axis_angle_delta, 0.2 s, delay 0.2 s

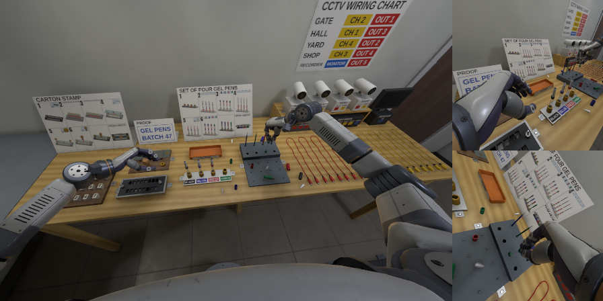R 632 -288 140, 0 -1 -100, 79 61 0, 0, tips 15 39 125, 24 52 126, 7 55 126, -10 40 61, -21 39 56. L 532 241 154, 3 -73 -68, -92 25 -30, 24, tips 15 -27 124, 21 -66 126, 4 -66 126, -12 -67 122, -27 -69 109. Base. Head -7 49. Camera 128 -10 655, 66 -8 -75, -12 -99 0

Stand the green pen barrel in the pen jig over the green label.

right position: -1.9 4.7 6.6; rotation: 0.00 0.00 1.00 0.5; thumb: 0.0 0.5 -0.1; index: -0.1 -0.2 -0.1; middle: 0.0 -0.3 -0.1; ring: -0.1 0.1 -0.1; little: 0.0 0.1 -0.1
left position: 0.0 0.0 0.0; gripper: 2.4; thumb: 0.0 0.0 0.0; index: 0.0 0.0 0.0; middle: 0.0 0.0 0.0; ring: 0.0 0.0 0.0; little: 0.0 0.0 0.0
base: 0.0 0.0 0.0
